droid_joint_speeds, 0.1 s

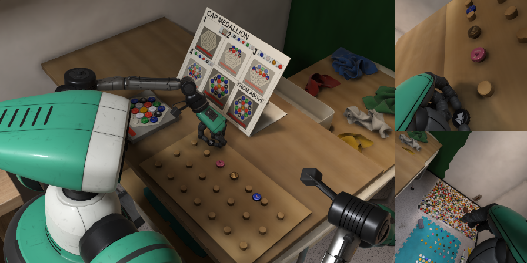R joints 34 106 13 103 106 -87 16, 409 -422 1225, 0 0 -100, 100 0 0, 96, tips 15 -12 123, 21 106 124, 4 106 125, -13 107 122, -28 104 102. L joints 85 58 -84 88 107 -56 -44, 551 211 866, -1 2 -100, -40 92 2, 13, tips 17 -27 107, 18 -65 108, 7 -43 71, -10 -40 63, -21 -39 57. Torso joints 223. Base. Camera -70 -586 1914, 41 58 -70, 82 -57 0

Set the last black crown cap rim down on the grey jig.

[0.01, -0.01, 0.00, 0.00, 0.00, -0.01, 0.00, 0.00, 0.000, 0.000, 0.000, 0.000, 0.000, 0.000, 0.000, 0.000, 0.000, 0.000, 0.000, 0.000, 0.000, 0.000, 0.000, 0.09, 0.03, 0.06, 0.05, 0.00, -0.12, 0.08, 1.00, 0.000, 0.000, 0.000, 0.000, 0.000, 0.000, 0.000, 0.000, 0.000, 0.000, 0.000, 0.000, 0.000, 0.000, 0.000, 0.000, 0.000, 0.000, 0.00]
